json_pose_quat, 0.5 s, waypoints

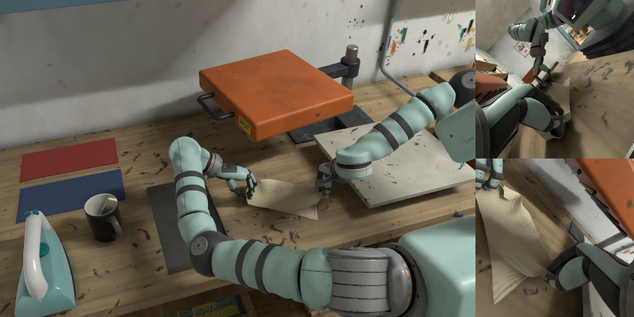R 495 68 38, 2 0 -100, 99 -11 2, 5, tips 13 32 103, 17 49 104, 3 50 105. L 545 267 41, -8 -30 -95, 22 92 -31, 0, tips 13 -32 104, 18 -45 105, 3 -45 105. Camera -271 556 832, 75 -24 -61, -32 -95 -1
{"right": {"position": [0.495, 0.068, 0.038], "rotation": [0.005, 0.746, 0.665, 0.008], "gripper": 0.005, "thumb": [0.013, 0.032, 0.103], "index": [0.017, 0.049, 0.104], "middle": [0.003, 0.050, 0.105]}, "left": {"position": [0.545, 0.267, 0.041], "rotation": [0.021, -0.113, -0.981, 0.158], "gripper": 0.000, "thumb": [0.013, -0.032, 0.104], "index": [0.018, -0.045, 0.105], "middle": [0.003, -0.045, 0.105]}}

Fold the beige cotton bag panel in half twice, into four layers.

{"right": {"position": [0.488, 0.068, 0.062], "rotation": [0.006, 0.747, 0.665, 0.007], "gripper": 0.004, "thumb": [0.014, 0.033, 0.103]}, "left": {"position": [0.533, 0.268, 0.062], "rotation": [0.012, -0.074, -0.985, 0.154], "thumb": [0.013, -0.037, 0.102], "index": [0.018, -0.041, 0.104], "middle": [0.004, -0.043, 0.104]}}
